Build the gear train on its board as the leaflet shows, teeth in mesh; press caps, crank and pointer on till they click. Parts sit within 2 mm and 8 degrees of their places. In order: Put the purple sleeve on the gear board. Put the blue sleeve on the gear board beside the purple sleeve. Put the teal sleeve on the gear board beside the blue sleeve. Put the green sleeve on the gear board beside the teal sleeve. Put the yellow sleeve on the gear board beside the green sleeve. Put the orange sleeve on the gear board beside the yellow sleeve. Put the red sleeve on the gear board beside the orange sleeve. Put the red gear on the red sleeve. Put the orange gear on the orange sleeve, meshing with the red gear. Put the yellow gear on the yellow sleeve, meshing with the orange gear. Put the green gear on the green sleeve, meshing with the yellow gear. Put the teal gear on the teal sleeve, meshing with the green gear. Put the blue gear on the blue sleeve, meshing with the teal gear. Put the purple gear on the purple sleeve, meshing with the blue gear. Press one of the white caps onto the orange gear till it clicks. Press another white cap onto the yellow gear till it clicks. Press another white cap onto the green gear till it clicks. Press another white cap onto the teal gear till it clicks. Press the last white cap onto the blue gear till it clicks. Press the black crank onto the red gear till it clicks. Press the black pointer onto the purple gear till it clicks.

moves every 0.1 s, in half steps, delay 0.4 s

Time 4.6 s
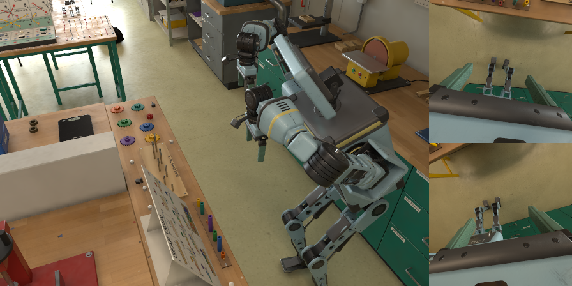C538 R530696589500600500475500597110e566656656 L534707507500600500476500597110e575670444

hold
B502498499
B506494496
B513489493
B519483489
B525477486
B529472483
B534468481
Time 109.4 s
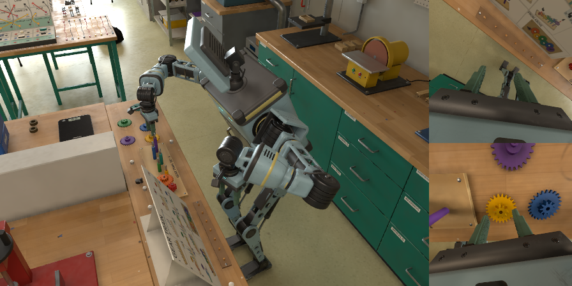C538 R418774625500600500447500585048e437719700 L510737476500600500431500572059e580707456

R500514500
hold
hold
R500500500500500500474
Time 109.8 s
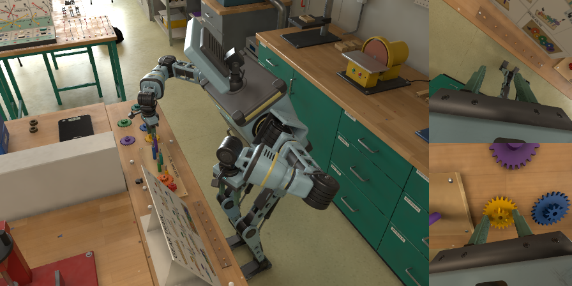C538 R418782625500600500447500585048e437720700 L510737476500600500431500572059e580707456

hold
hold
hold
hold
hold
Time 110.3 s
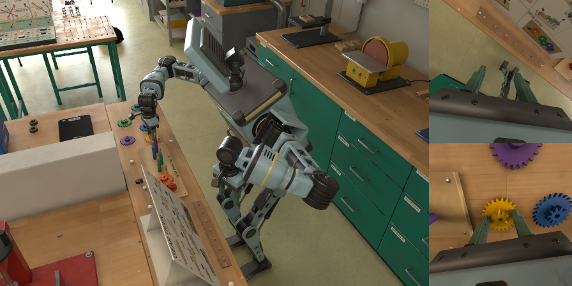C538 R418782625500600500446500584034e437720700 L510737476500600500431500572059e580707456

R500474500
R502442500
R502414498
R504400492
R510400470502502500500e478462470
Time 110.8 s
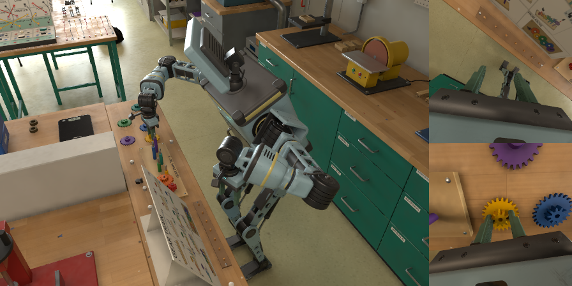C538 R418780625500600500446500584033e437720700 L510737476500600500431500572059e580707456

R518410446502506500500
R526428426500508500500
R532444412500508498500
R534458404500508498500
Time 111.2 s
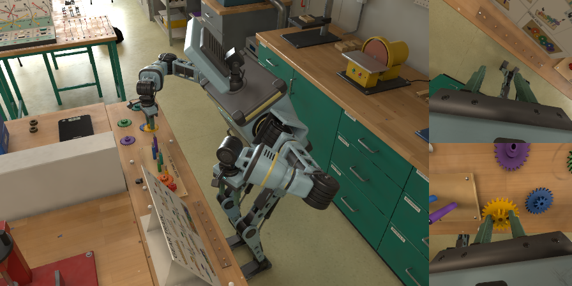C538 R419760623500600500447500585033e435714698 L510737477500600499431500572059e580707456

R534468400500508500500e464472400
R536476396498508500500e472472398
R536482396498508500500e480474394
R536486394498510500500e486480394
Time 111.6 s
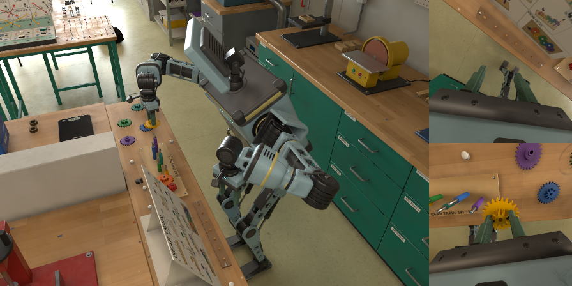C538 R425747605500600500452500588033e426707680 L510737476500600500431500572059e580707456

R536494394500510500500e494480390
R536500394500508500500
R536508394498508502500
R534528400498508500500
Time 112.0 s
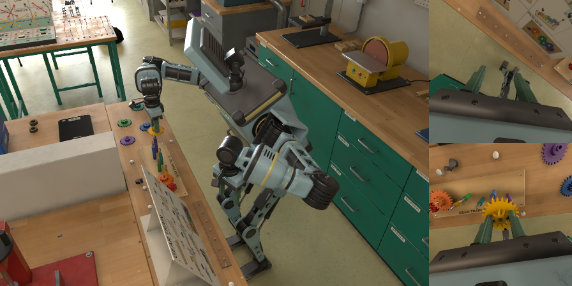C538 R433743582500600500458500591033e421702657 L510737476500600499431500572059e580707456

R530546412498508500500
R520562438498506500500
R512568462
R504560484500502500500
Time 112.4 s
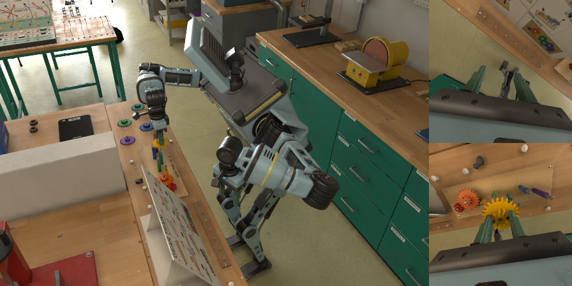C538 R440744562500600500463500593033e422700639 L510737476500600500431500572059e580707456

R500540496
R498522500
hold
hold
